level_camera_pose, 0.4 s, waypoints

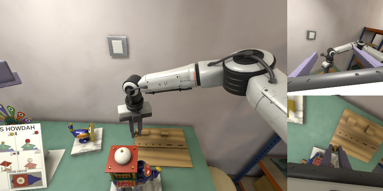R -34 467 369, 0 100 1, 97 0 23, 21. L -215 84 175, 71 7 71, 67 -38 -64, 128. Base. Camera 633, 0 56 83, 100 0 0
R491617342500600501597500523021 L446521294571507571567462436128 B500500500

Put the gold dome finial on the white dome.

R490589335500600500577500563000
